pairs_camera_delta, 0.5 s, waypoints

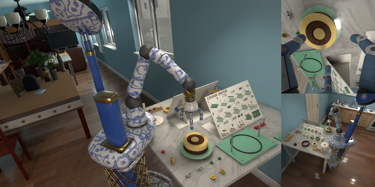R 315 173 1141, 17 90 41, 23 -44 87, 113, tips 0 -64 147, 55 32 147, -56 32 147. Base. Camera 876, -16 -90 -41

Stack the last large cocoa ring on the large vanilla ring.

position x=-31 y=-93 z=+76 rotation rx=-0.1 ry=-0.6 rz=+0.3 grip=+30 thumb thumb_x=+0 thumb_y=-31 thumb_z=-9 index index_x=+29 index_y=+17 index_z=-10 middle middle_x=-29 middle_y=+17 middle_z=-11 | base forward=+0 left=+0 turn_left=+0.0
